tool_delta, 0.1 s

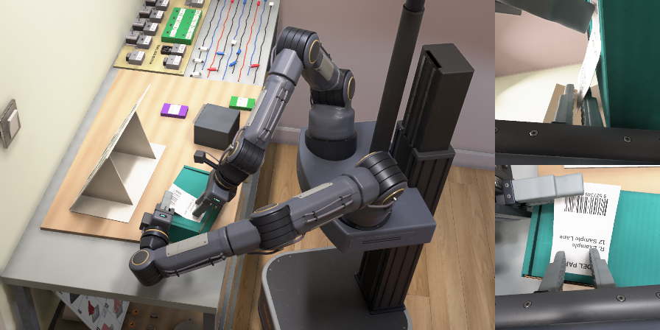R -57 1236 1214, -50 86 7, 13 -1 99, 30. L -140 1221 1227, 12 -6 99, -26 96 9, 9. Base. Camera 1330, 4 67 75, 100 -6 0

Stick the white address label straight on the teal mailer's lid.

R496500508500499500499 L478506500496491484501 B500500500
